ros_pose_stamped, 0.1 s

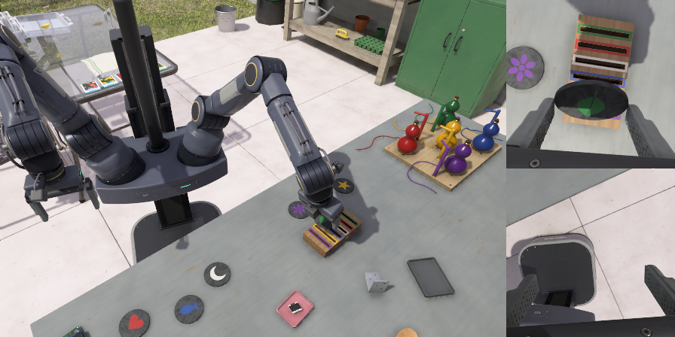R 375 -240 1009, 0 0 -100, 0 -100 0, 110. L 545 395 923, -15 33 -93, 91 41 0, 74. Base. Camera 1042 9 1663, -69 24 -68, 33 94 0
right_pose: {position: {x: 0.3749, y: -0.2398, z: 1.0094}, orientation: {x: -1.000, y: 0.000, z: 0.001, w: 0.000}}
right_gripper: {position: 0.1100}
left_pose: {position: {x: 0.5454, y: 0.3946, z: 0.9227}, orientation: {x: -0.535, y: -0.825, z: -0.099, w: 0.152}}
left_gripper: {position: 0.0736}
base: {forward: 0.0000, left: 0.0000, turn_left: 0.000}

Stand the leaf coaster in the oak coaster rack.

right_pose: {position: {x: 0.3749, y: -0.2399, z: 1.0094}, orientation: {x: -1.000, y: 0.000, z: 0.000, w: 0.000}}
left_pose: {position: {x: 0.5374, y: 0.4268, z: 0.9257}, orientation: {x: -0.531, y: -0.804, z: -0.150, w: 0.222}}
left_gripper: {position: 0.0650}
